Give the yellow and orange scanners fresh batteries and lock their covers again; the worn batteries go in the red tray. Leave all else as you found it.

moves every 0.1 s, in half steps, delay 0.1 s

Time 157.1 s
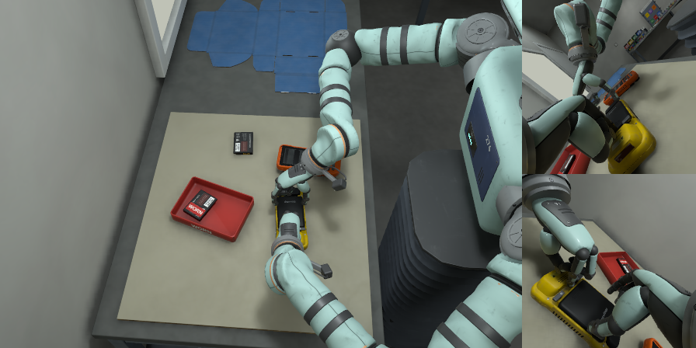C555 R510731392500599484400500499034t513507605i513572605m505536563e546686473 L510735376499592539500539408000t518463567i515461604m505463563e556700284

R504496478480500502500t501514499i501488500m500500498 L502508500
R502496478482500502500t500499500i500500499m500500499 L502506502
R502498478484500500500t500497500i500501500 L502506504
R502500478486500500500 L502508502i500499500
R502502476i500501500 L502512502
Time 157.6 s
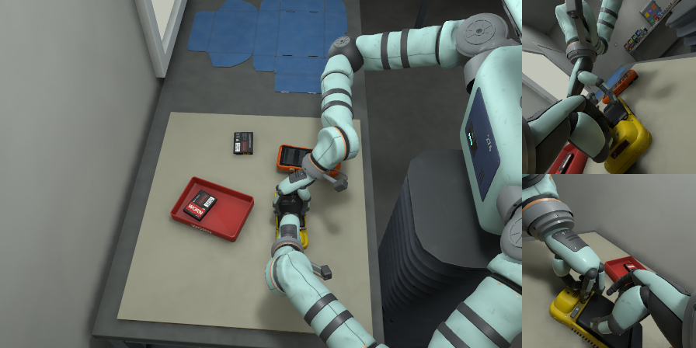C555 R510731385500595468400500499030t513510605i513569606m505536562e548691473 L510736376499592540500540408000t518463567i515460604m505463563e557701285

R502502480496500500500 L502516502i500498501
R500500490 L502518502t500501501i500499500
L502520504i500499500
Li499498501
Lt499501501
hold
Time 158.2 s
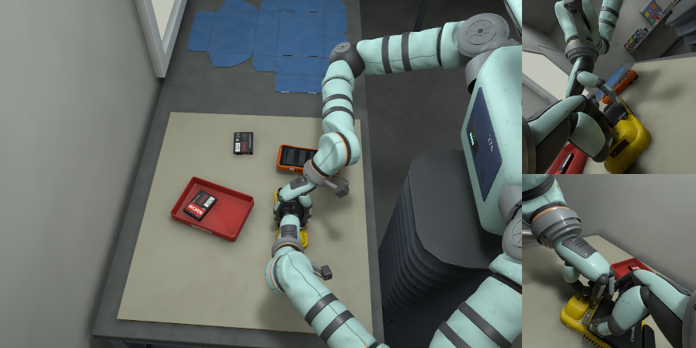C555 R511731381500594465400499499031t513509605i513569605m505536562e548693470 L510736376499592540500540408000t518462567i514460604m505463563e557701285

hold
Lt500502501
L502520504498500500500
R496498504
Lt500502502
Li499497501
hold
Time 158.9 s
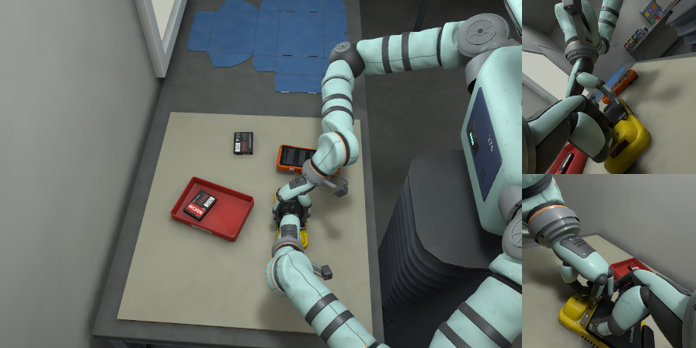C555 R510731381500594465400499499031t513509605i513569605m505536562e548693471 L510736376499592540500540408000t518463567i514460605m505463563e557701285

hold
R500508502
R500516502502498500500e500502498
R500514502e500500498
R498510502e500504500
R500506502e502504500 Lt499502502
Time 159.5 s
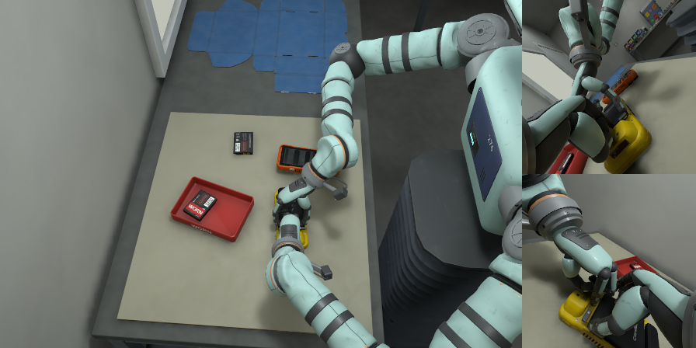C555 R510734381500594466400499498031t513509605i513569605m505536562e548693470 L510736376499592540500540408000t518463567i514460605m505463563e557701285

R500506502t499500500
Li500498500
hold
Rt499505500i500495500 Lt500502502
Li499494502
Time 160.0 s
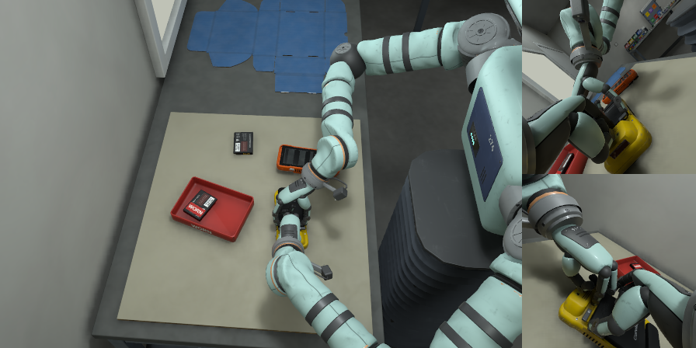C555 R510734381500594466400499498032t514509604i513570605m505536562e548694470 L510736376499592540500540408000t517463568i514459604m505463563e557701285

Li500499501
Rt499500500i500495500
Li500498501
Li500499500
hold
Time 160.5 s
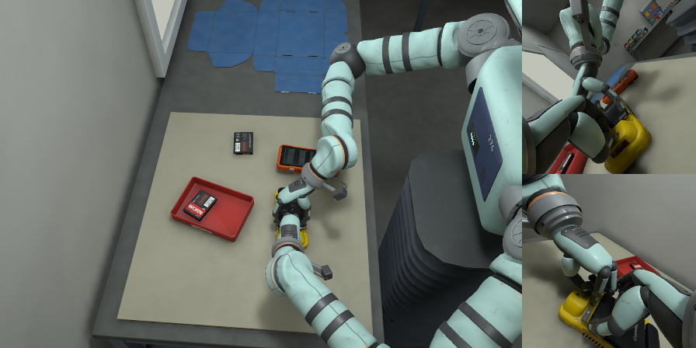C555 R510734381500594466400499498031t514508604i513568605m505536562e548694470 L510736376499592540500540408000t518463568i515459605m505463563e557701285

Ri500495500
Ri500498500
Rt500523496i501478495m500500499
Rt503545485i505458483m501500498 Li499498500
Rt506557470i508447467m501500497
Ri509447467
R500502500m500500497
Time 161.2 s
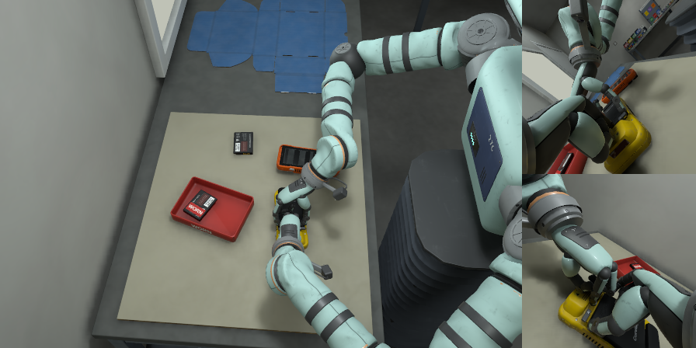C555 R510734381500594466400499498030t514509605i513568605m505536560e548694470 L510736376499592539500539408000t517463567i514460605m505463563e556701285

R498498500
R496496500m500500497
R496494502 Lt500503502
R496492502
R496490502i509444468m500500498 Li499497500
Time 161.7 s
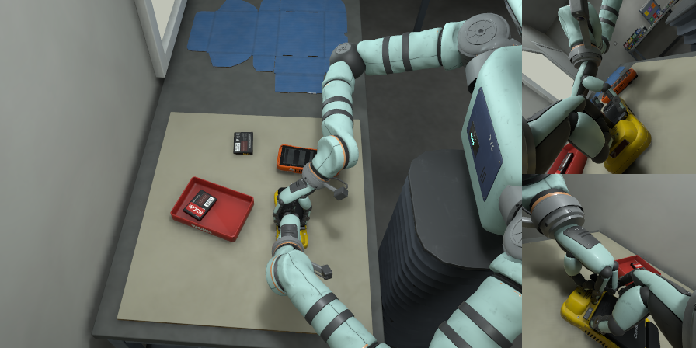C555 R511734381501594466400500498029t513512604i513571605m506536556e548694470 L510736376499592539500539408000t518463567i514460605m505463563e556701285

R496488502
hold
R496488502m500501499
hold
R496486502
R500496500t506530478i506469478m500501499 Lt501502502
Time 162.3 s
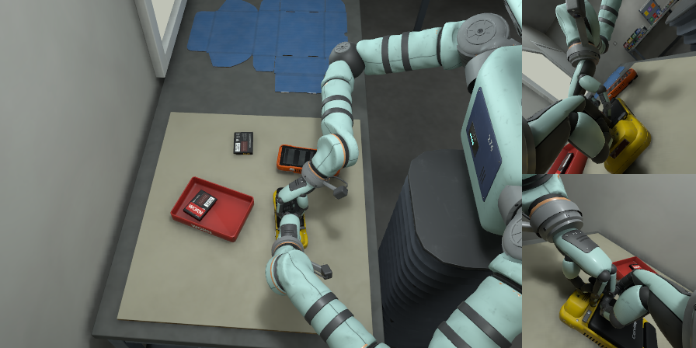C555 R510733382500594466400500498000t513538598i515543598m506537553e548693470 L510736376499592539500539408000t517463567i514460605m505463563e556701285

R502500500t503483508i497516508m500499509 Li499497500
R504494500500500500500t504480512i496518511 L500498502500500500500i499497500m501501499
Rt504481510i497514508 Li499496500
Rt505488505i499505503 Li499496500
Ri500498501 Lt499500500
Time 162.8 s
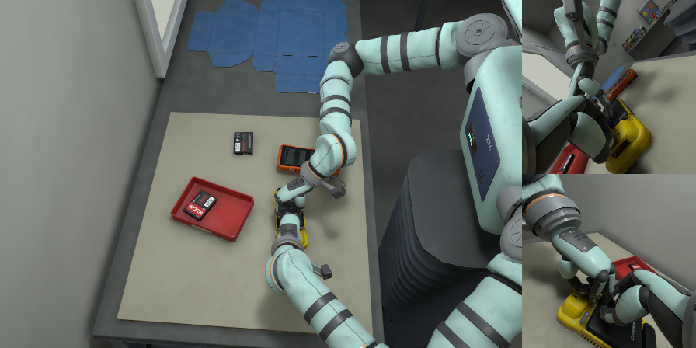C555 R509733382501594467400500498000t511531603i513550605m506536562e547693470 L509736376498592539499539408000t518464568i514460605m505464562e556701285

Ri500496500 Li499496500
Rt500502500i500497500 Li499496500m500500501
Rt500495500i499510500 Li499496500
Rt500489500i500519499 Lt500499500i499496500
Rt500483500i500524499 Li499495500m500499500
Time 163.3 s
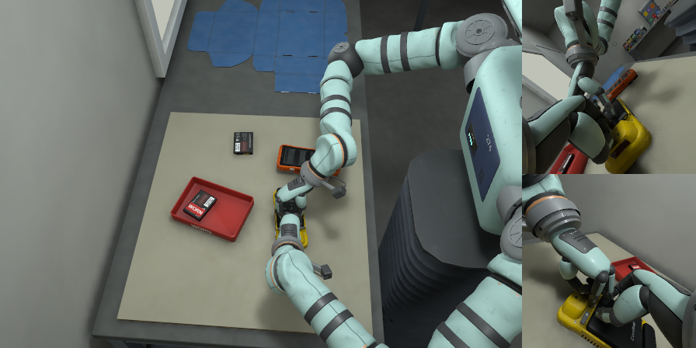C555 R510733382500594467400500498004t513526605i513550606m506536562e547693470 L510736376498592539500539408000t518464568i514459605m505464562e557701285

Rt500485500i500516500
Ri500507500 Li499495501
Ri500501500 Li499494501
Ri500499500 Li499494501
Li499494501
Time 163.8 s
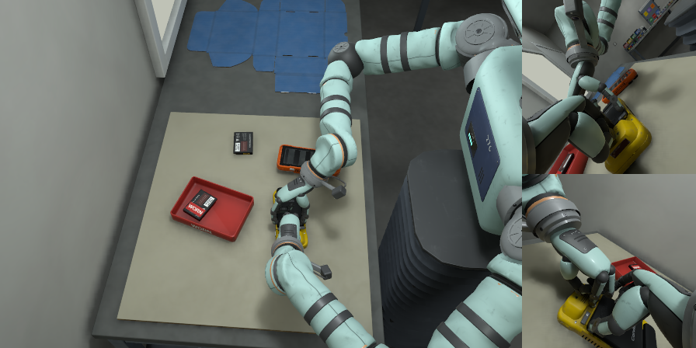C555 R510733382500594467400500498034t513508605i513572605m506536562e547693470 L510736376498592539500539408000t518463568i514459605m505463562e557701285

R504496500 L504496500i499494501
R508494500498500502500 L504492498500498498500i499494501
R508488500 L504478498500498496500i499494501
R504482500 L504462498i500499500
R502484500 L504466498i500502499
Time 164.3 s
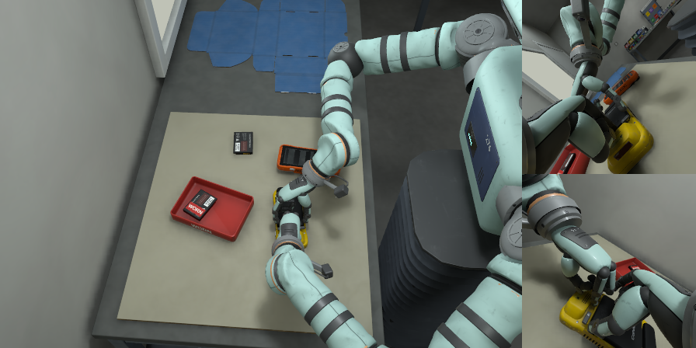C555 R510731381500594466400499498034t513507605i513571605m506536562e547693471 L510733376500592539501539408000t518463568i514457606m505463562e557700284

L502484500i500502499
R502496502
Li500499500
Li500499500
Li500499500
R504498500 Li500499500
R506498500 L504498502i500499500
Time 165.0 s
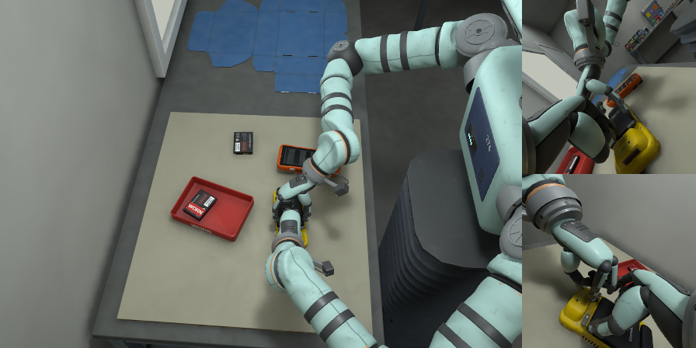C555 R510730381500594466400499498034t513507605i513571605m506536562e547692471 L510730375500592539501539408000t518463568i515462604m505463562e556697283

Li500499500
Li500499500
R502496500 Li500499500
Li500499500
R502498502t500502500i500497500 L500498502i499500500
R498502506500498500500t500507500i500492500 L498506506500498502500
R496506508500496500500t502527495i503473495m500500498 L498512510500496502500i500499501
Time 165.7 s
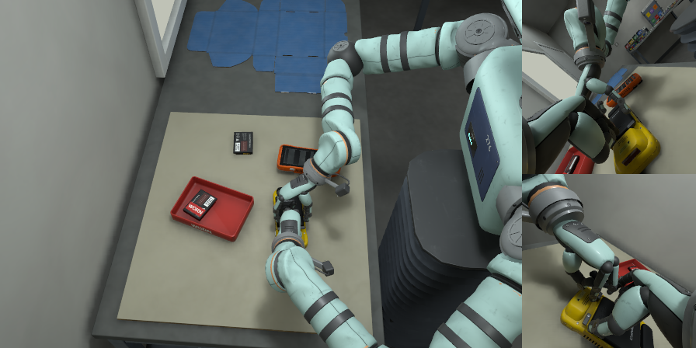C555 R511730381500594466400499498032t513508605i513570605m506536562e547692470 L510731376499592539501539408000t518463568i515463604m505463562e556698283

Rt500503500i500496500m499500500 L500514508i500498501
Rt500493500i499509501 L502514504i500498501
Rt499487501m500500501 L502512500
Ri499507500 L502510500
L502508502
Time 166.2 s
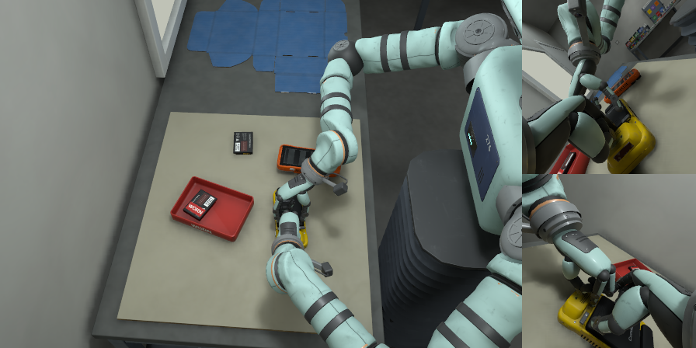C555 R510731382500594466400499497028t513512604i513568606m505536562e548692471 L509735377498592539502539408000t518463568i515460605m505463562e557700284

L502506502
L502506502
L502510502
L502512502i499500500
L502516504
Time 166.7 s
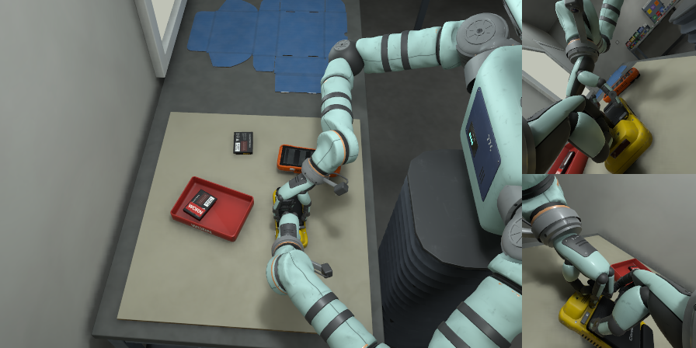C555 R510731382500594466400499497030t513510604i513568605m505536562e548692471 L509736377498592539502539408000t518463567i515460605m505463562e557701285

L502518504
L502520504
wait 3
Lt500501500
R498498502
R496498504
Lt500501501
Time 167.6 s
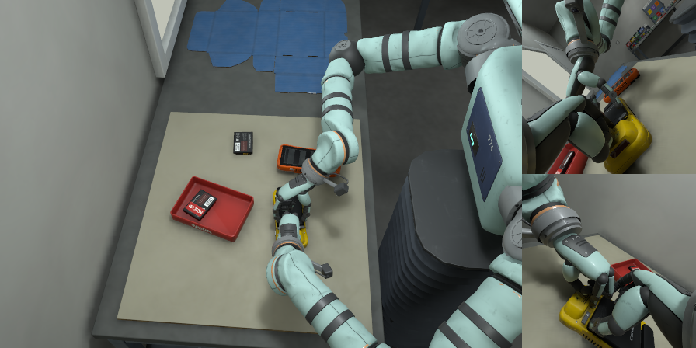C555 R510731382500594466400499497030t513510604i513568605m505536562e548692471 L509736377498592540503540408000t518463567i514460605m505463562e557702285

hold
hold
R500506500
R500514498
R500516500500500498500
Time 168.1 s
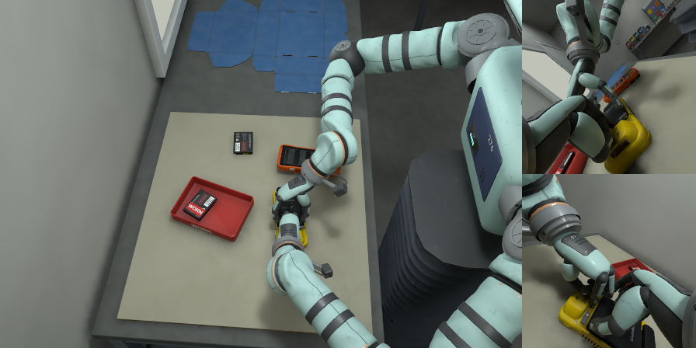C555 R510732382500594466400499497030t513510604i513568605m505536562e548693471 L509736377498592540503540408000t518463567i514460605m505463562e557702285

R500512500
R500508502
R500510500
R500510500t500506500i500495500 Lt500502501
hold
Li500499500
Rt499501500i500499500 L502522504t500501501
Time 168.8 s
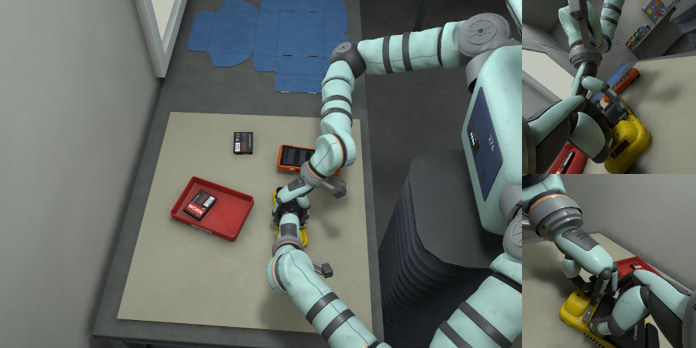C555 R510734382501594466400500496029t513511604i513568605m505536562e548694471 L509736377498592540503540408000t518463567i514460604m505463562e557702285

Rt501523496i502477496m500500499
Rt504544483i506458483m500500497 Li499498501
Rt507556468i509447467
Rm500500497
R500508500m500500497
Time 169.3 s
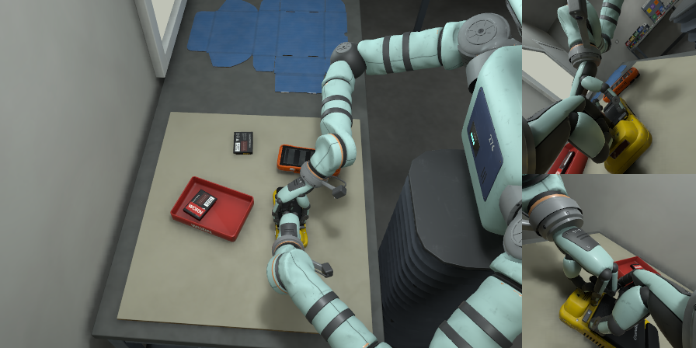C555 R510734382501594466400500496028t513511604i513568605m505536560e548694471 L509736377498592539502539408000t518463567i514460604m505463562e557701285

R498504500 Li499498500
R496500500500500502500i509445468m500500497 Li499497500
R494498500
R494496500 Lt500502502i499497501
R496494500m500500498
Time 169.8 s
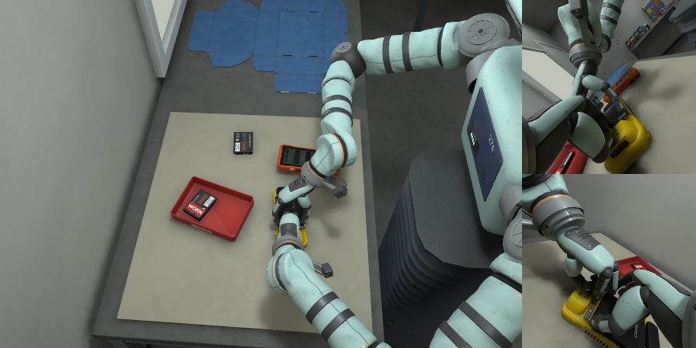C555 R511734382502594466400501496027t513514604i513571605m505536555e548694471 L509736377498592539502539408000t518463567i514460604m505463562e557701285

R496492500 Li499496501
R496490500 Li499497500
Rm500501499
R496488502 Li499496501
R494486502
R494484500
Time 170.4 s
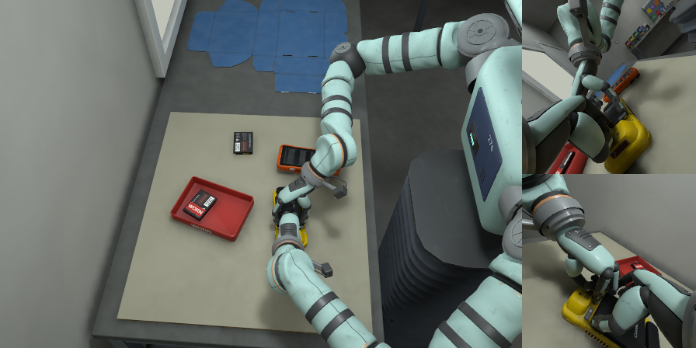C555 R511734382502594466400501496027t513514604i512571604m505537553e548694471 L509736377498592539502539408000t518463567i514460604m505463562e557701285

R496486502 Li499495501
R502502500t506530477i507467477 Li499495501
R502504500t505525484i506470481 Li499494501m500501500
Rt502504500i502488497m500501503 Li499494501
Rt500476507i498515504m500499508 Lt501502502i499493501
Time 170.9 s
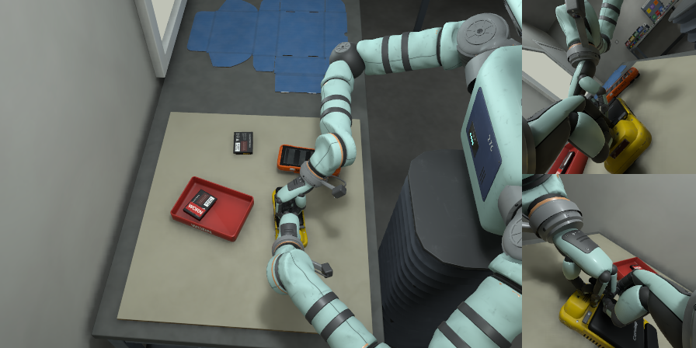C555 R510733382501594466400500496000t512542597i515546601m505537553e548693471 L509736377498592539502539408000t518463567i514460605m505463562e557701285

Rt501466507i497526504m500500507
Rt500470505i496529502m500500505 L502520504i499493501
Ri498516500m500500503 L502520504500500500500i499492501
R500500502t500490500i500504500 Lt500503503
Rt500497500 Li498491502
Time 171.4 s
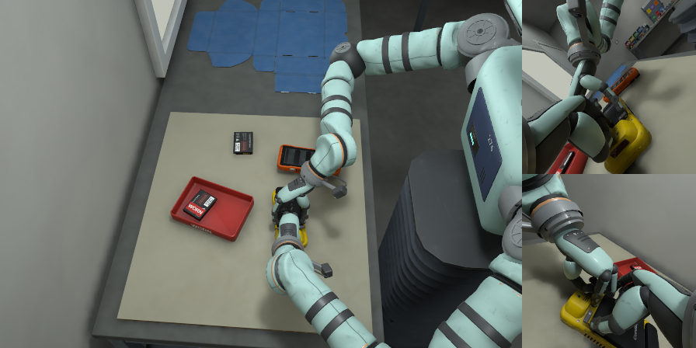C555 R510733382501594466400499496033t512510605i512573605m505537561e548694471 L509736377498592539502539408000t518462567i514460605m505464563e557701285

Ri500498500
Ri500499500
R500496502 L502512502i498490502
R500490502 L502494500i498490502
R500484502 L502476500
R502480500 L504460500
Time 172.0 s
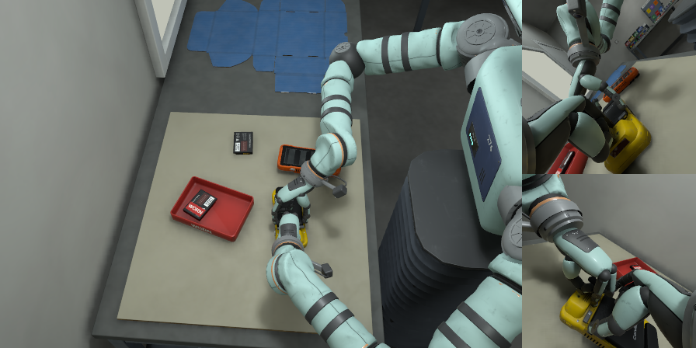C555 R510733382501594466400499496035t512506605i513572605m505537562e548693471 L509736377498592539502539408000t518463568i514457605m505464563e557701285

R504482500 L506462498t500499499i500501500
L506478500t500498498i501505499
R504496502 Li501505499
R502498502
hold
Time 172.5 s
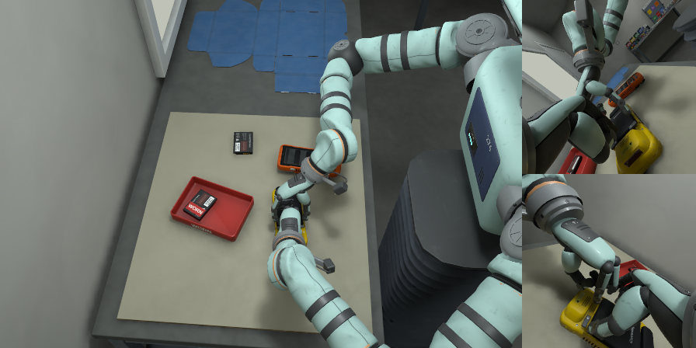C555 R510730382501594466400499496035t512506605i513572605m505537562e547692471 L510729376498592539502539408000t518464568i514458605m505464563e556698283

hold
hold
R504498500
R504498500
hold
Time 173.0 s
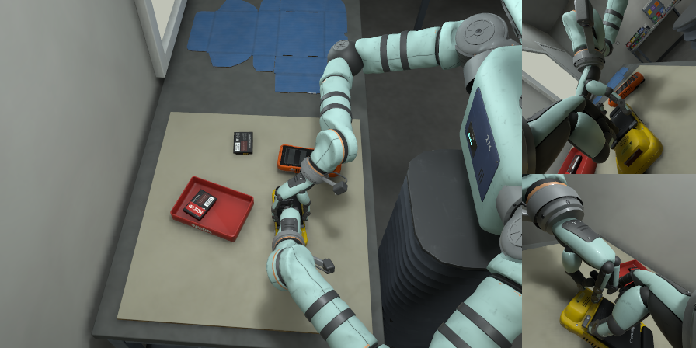C555 R510730381501594466400499496035t512506605i513572605m505537562e547692471 L510730376498592539502539408000t518463568i515460605m505464563e556698283

hold
R502504506t500503500i500497500 L500508506
R502508510500498500500t501513499i501486499m500500499 L500518510500498500500
R502506508t500500499i500499500m499500500 L500520508
Rt500507499i500494499m499500500 L502516504
R502498502t500496500i500505500 L502512500
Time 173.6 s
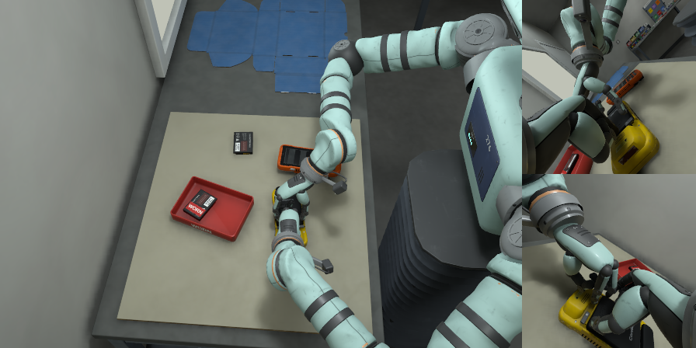C555 R510731383501594466400500495025t513513604i513564605m505537562e548692472 L509733377498592539503539408000t518463568i515460605m505464563e556700284

L502510500
L502508502
Rm501500500 L502506502
L502508502
L502510504
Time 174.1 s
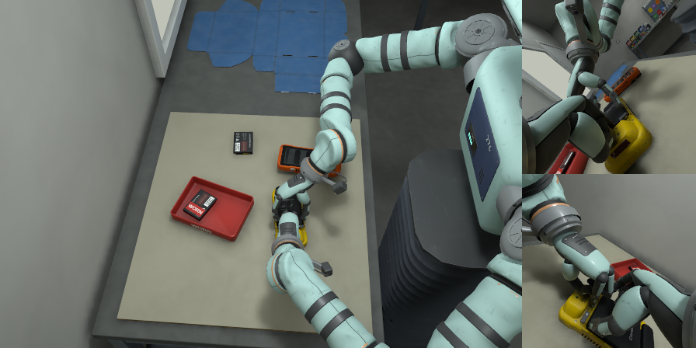C555 R510731383501594466400500495030t513510604i513569605m505537562e548692472 L509736377498592539503539408000t518463567i515460605m505464563e557702285

L502514504
L502518504
L502520504
L502522506
hold
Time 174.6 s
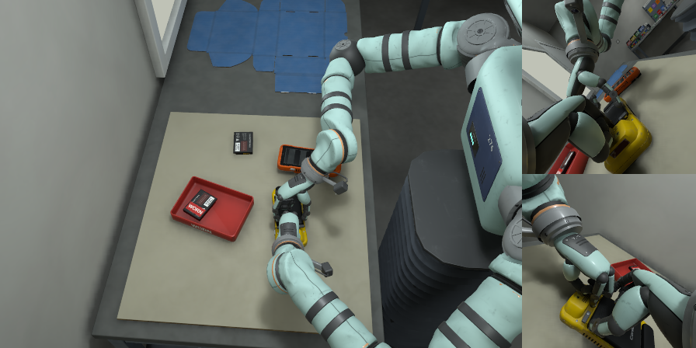C555 R510731383501594466400499495031t513510604i513569605m505537562e548693472 L509736377497592540503540408000t518462567i515460605m505464563e557702285

hold
Li499499500
hold
R496498504
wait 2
L500522504
Lt499501501i500499500
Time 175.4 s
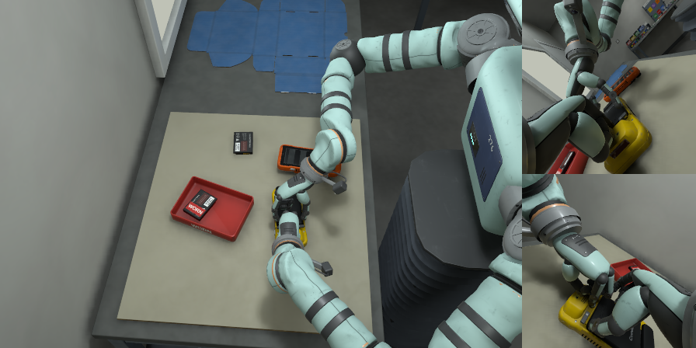C555 R510731383501594466400499495031t513510604i513569605m505537562e548693472 L509736378497592539503539408000t518462567i515460604m505464563e557702286

R498498502
R498502500
R496508498500500502500 Lt500502501
R496514498
R498514500e500502498 Lt500502502
R500508500
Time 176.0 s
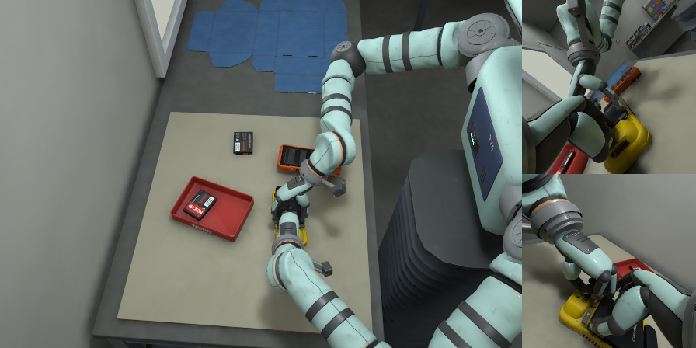C555 R509733382500594466400499495031t513510604i513569605m505537562e548694472 L509736378497592539503539408000t518463567i515461604m505464563e557702286

R500508500 Li499498500
Rt500503500i500497500
Rt500506500i500495500
R498508500 Lt499502502
Ri499500500
hold
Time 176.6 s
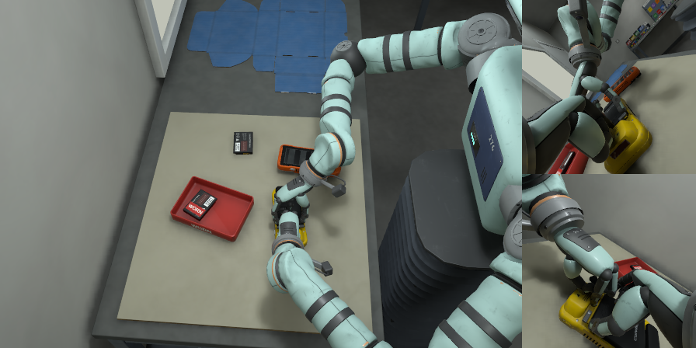C555 R509734382501594466400499495030t513510604i513568605m505537562e548693472 L509736378497592539503539408000t518463567i515461604m505464563e556702286

hold
Rt500511499i501490499 Li499497500
Rt502534491i504467490m500500498 Li499497500
Rt505551476i508451475m500500497 Li499497500
Rt507556469i510447467 Li499496500
Rm500500497 Li499496500
R498506500 Li499495501
R496502500m500500497 L500522504500500498500i499495501
R496498500 Li499494501
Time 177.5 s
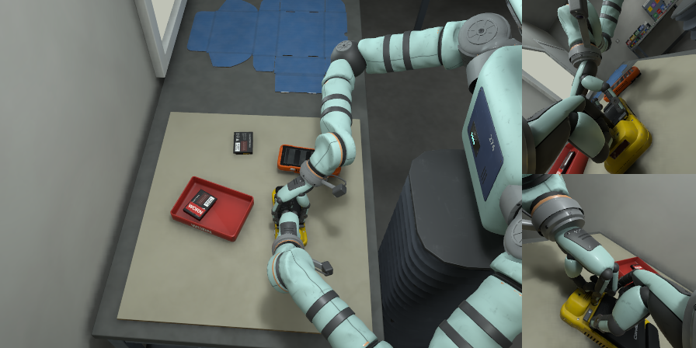C555 R510734382501594466400499495028t514513604i512569605m505537558e548693472 L509736378497592539503539408000t517463567i515461604m505464563e556702286

R496496500 Lt500502503i499494501
R496494500m500500498 Li499493501
R496492500 Li498493501
Lt500503503i498492501
R496490500m500501498 L502522502i498492501
R496488500 Li498491501
R496486500 Li498491502
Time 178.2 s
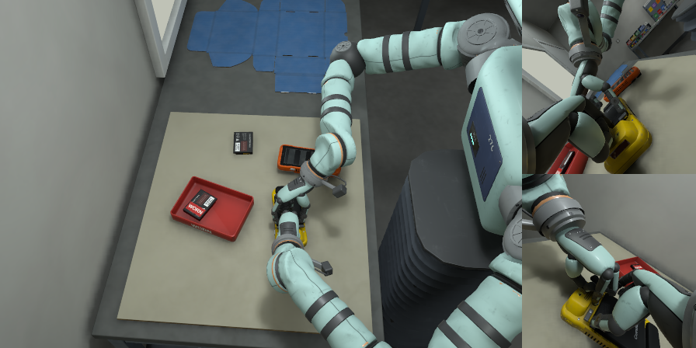C555 R510734382501594467400500495028t513514604i512570605m506538554e548693471 L509736378498592539504539408000t518463567i515460604m505464563e556702286

Li498490502
R500494500t505531476i507467476 Li498489502
R502498502t498488508i498513507m500499509 Li498489502
Rt498488508i498508505 Li498489502
Ri499504503 Li498489502
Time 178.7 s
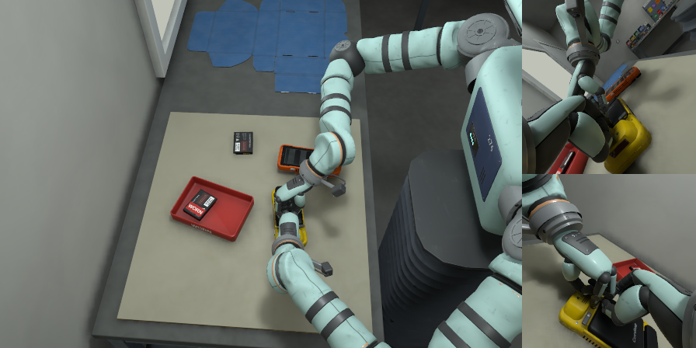C555 R509733382500594466400499495000t513537601i514549604m506537558e548693472 L509736378497592539503539408000t518462567i514459605m505464563e557702285

Rt500496502i500498501 Li498489502m501499499
Ri500496500 L500498502500500500500i498488502
Rt500502501i500494500 Lt499504504i498488502
Rt500504500i501494500m500500501 Li498489501
Rt500505500i501493500 Li498490501m500500501
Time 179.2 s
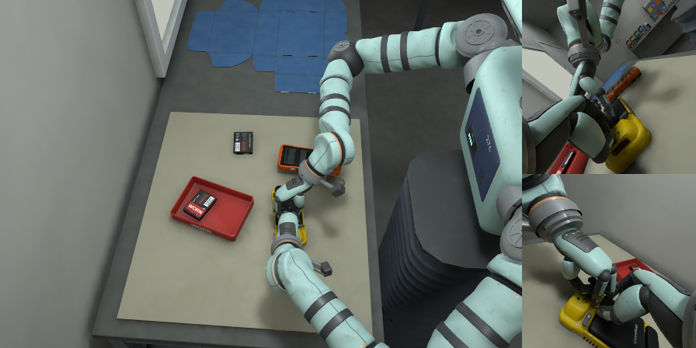C555 R509733382500594466400499495000t513531605i513551606m506537562e548693472 L509736377498592539503539408000t518464568i514457605m506463562e557701285

Rt500505500i501491499 Lt499502502i498490501
Rt501506498i502487496 Li498490501
Rt500495500i501497499 Lt500502501i498491501m500500501
Rt500479501i500514500 Li498491501
Rt499471500i499523499 Li498492501
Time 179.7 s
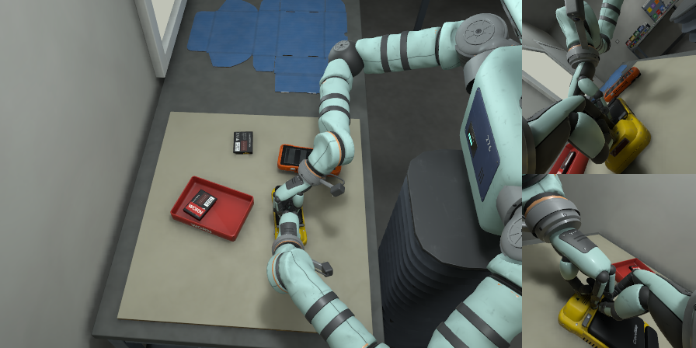C555 R509733382500594466400499496000t513534604i513550606m506537563e548693472 L509736377497592539503539408000t517464569i514456606m505464562e557702285

Ri500522498 L500502504t500501501
Ri500512498
Rt500495500 Lt500501500
Ri500500501 Li499493501
Ri500499500 Li499494501
Ri500499500
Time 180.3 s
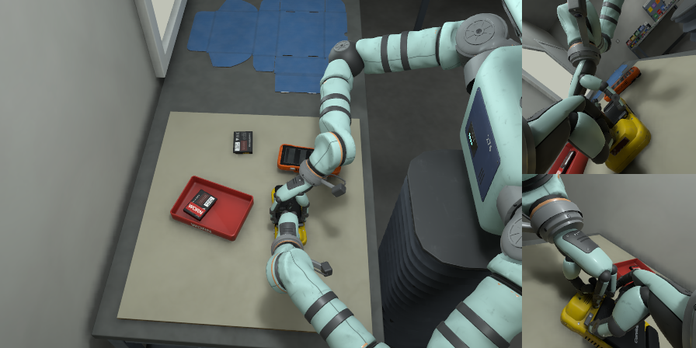C555 R509733382500594466400499495035t512507605i513572605m506537563e548693472 L509736377498592539503539408000t518464568i514456606m505463563e557702285

L502500502t500500501
R506494500 L504496502i499495500
R508490500 L504488502
R506484500 L504470500i499495500
R504480500 L504462500t500499499i500499500
L504476500i500503499
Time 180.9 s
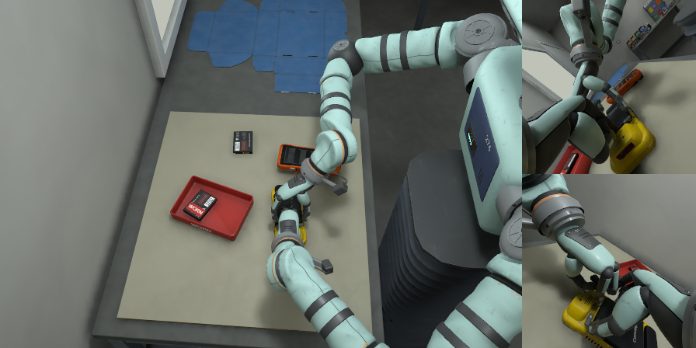C555 R510731382500594466400499495035t512507605i513571605m506537563e548692472 L509732377498592539503539408000t518464569i514455606m505463563e556700284

Li501503499
Li500501500
hold
hold
hold
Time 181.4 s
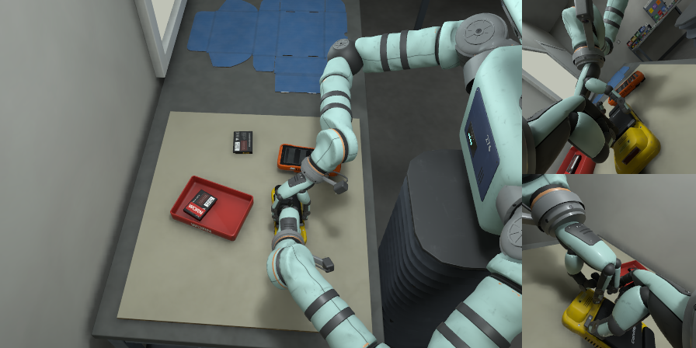C555 R510730382500594466400499495035t512507605i513571605m506537563e547691472 L509731377498592539503539408000t518463568i514460605m505463563e556699284

R506496500
hold
R504498500
hold
hold
R502498502t500499500i500499500
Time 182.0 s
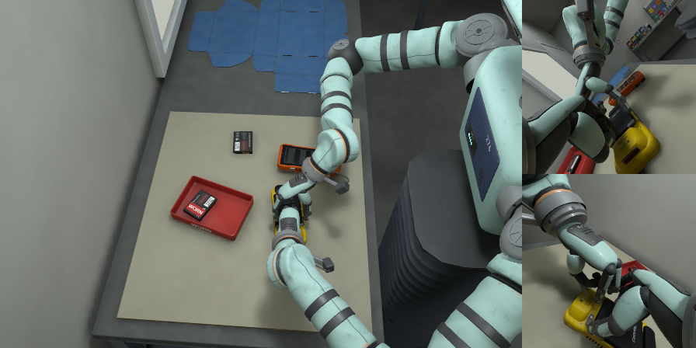C555 R510730382500594466400499495035t512507605i513571605m506537563e547692471 L509731377498592539503539408000t518463568i514459605m505463563e556699284

R498502510498500498500t501500500 L500502506
R494506516t501515499i501484499m500500499 L498510510500498500500
R496504514t500501500i500498500m499500500 L500514508
R500500506t500510499i500490499m500500499 L502514504
Rt499496500i499506500m500499500 L502512502
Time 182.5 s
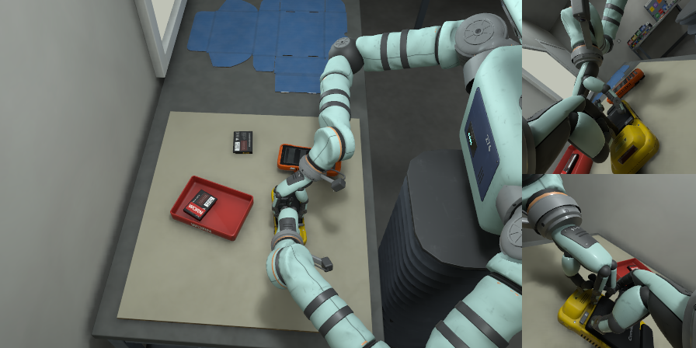C555 R509731384501594465400500495025t513513605i513564605m505537562e548692473 L509733379497592539504539408000t518463568i514459605m505463563e556700285

Rt500497500m500500501 L502510500
L502508500
L502506502
L502510502i500501500
Rm500500499 L502514504
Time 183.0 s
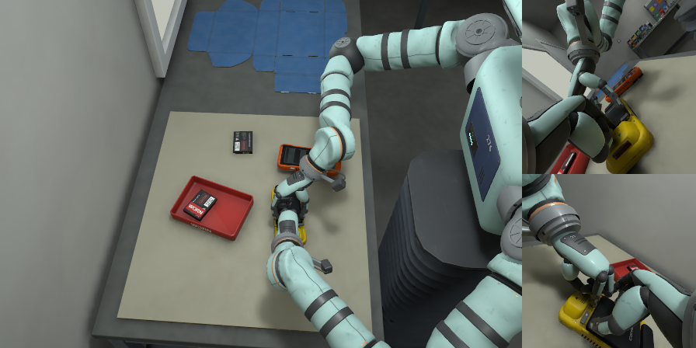C555 R509731384501594466400499495029t513511605i512568605m505537563e548692474 L509735379497592540504540408000t518463568i514459605m505463563e556702286

L502516504
L502520504
L502524504i500502499
L502526504
hold
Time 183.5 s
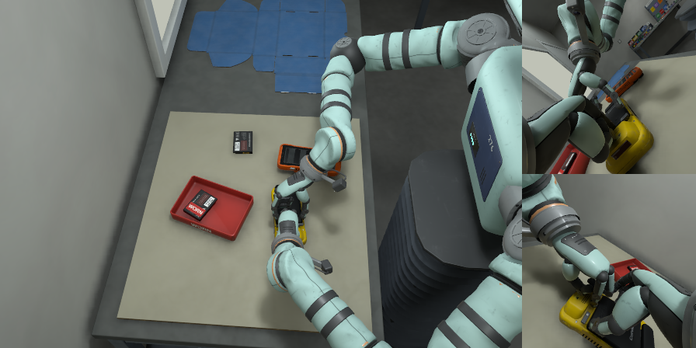C555 R510731384501594466400499495030t513510605i512568605m505537562e548692473 L509735379497591541504541409000t518463568i514459605m505463563e557702286

hold
Li501505499
hold
R496498502 Li501503499
hold
R498498502
